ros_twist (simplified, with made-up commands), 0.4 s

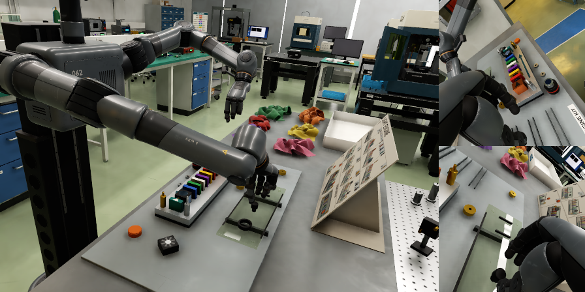R 688 21 84, 0 0 -100, 21 98 0, 30, tips 17 23 124, 26 70 124, 6 70 125, -13 40 67. L 467 319 188, 0 0 -100, -18 98 0, 14, tips 17 -25 124, 25 -67 124, 6 -44 75, -13 -40 66. Base. Camera 888 -692 545, -38 83 -40, 89 44 7

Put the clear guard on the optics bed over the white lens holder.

right_twist: {linear: {x: -0.001, y: -0.001, z: -0.038}, angular: {x: 0.00, y: 0.00, z: 0.00}}
right_gripper: {position: 0.030}
right_thumb: {thumb_x: 0.000, thumb_y: 0.000, thumb_z: 0.000}
right_index: {index_x: 0.000, index_y: 0.000, index_z: 0.000}
right_middle: {middle_x: 0.000, middle_y: 0.000, middle_z: 0.000}
right_ring: {ring_x: 0.000, ring_y: 0.000, ring_z: 0.000}
left_twist: {linear: {x: 0.000, y: 0.000, z: 0.000}, angular: {x: 0.00, y: 0.00, z: 0.00}}
left_gripper: {position: 0.014}
left_thumb: {thumb_x: 0.000, thumb_y: 0.000, thumb_z: 0.000}
left_index: {index_x: 0.000, index_y: 0.000, index_z: 0.000}
left_middle: {middle_x: 0.000, middle_y: 0.000, middle_z: 0.000}
left_ring: {ring_x: 0.000, ring_y: 0.000, ring_z: 0.000}
cmd_vel: {linear: {x: 0.000, y: 0.000}, angular: {z: 0.000}}
